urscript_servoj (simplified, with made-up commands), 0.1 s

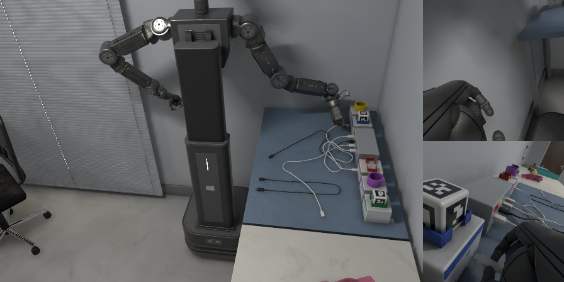R joints 7 20 75 52 -50 -69 129, 82 -691 32, -3 -42 -91, -100 0 3, 3, tips 16 28 91, 15 48 92, 6 38 53, -8 36 47, -18 35 42. L joints -40 72 -38 118 -23 -2 71, 132 221 75, -21 -27 -94, -79 62 0, 13, tips 14 -21 90, 15 -58 91, 6 -37 62, -8 -33 55, -18 -33 50. Torso joints 929. Base. Camera -1623 -436 1152, 79 22 -58, 20 -98 -9
right: servoj([0.1302, 0.3557, 1.3062, 0.9078, -0.8678, -1.2058, 2.2514])
right: rq_move(245)
right: set_thumb([0.016, 0.028, 0.091])
right: set_index([0.015, 0.048, 0.092])
right: set_middle([0.006, 0.038, 0.053])
right: set_ring([-0.008, 0.036, 0.047])
right: set_little([-0.018, 0.035, 0.042])
left: servoj([-0.6932, 1.2561, -0.6679, 2.0627, -0.4034, -0.0385, 1.2371])
left: rq_move(213)
left: set_thumb([0.014, -0.021, 0.090])
left: set_index([0.015, -0.058, 0.091])
left: set_middle([0.006, -0.037, 0.062])
left: set_ring([-0.008, -0.033, 0.055])
left: set_little([-0.018, -0.033, 0.050])
set_torso([0.929])
set_base([0.000, 0.000, 0.0000])

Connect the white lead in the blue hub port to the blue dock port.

right: servoj([0.1279, 0.3618, 1.3060, 0.9047, -0.8602, -1.1986, 2.2361])
right: rq_move(255)
right: set_thumb([0.017, 0.034, 0.088])
right: set_index([0.016, 0.041, 0.088])
right: set_ring([-0.008, 0.036, 0.046])
right: set_little([-0.018, 0.034, 0.043])
left: set_thumb([0.014, -0.022, 0.090])
left: set_index([0.015, -0.057, 0.091])
left: set_middle([0.006, -0.037, 0.061])
left: set_little([-0.017, -0.033, 0.049])
set_base([0.000, 0.000, -0.0003])
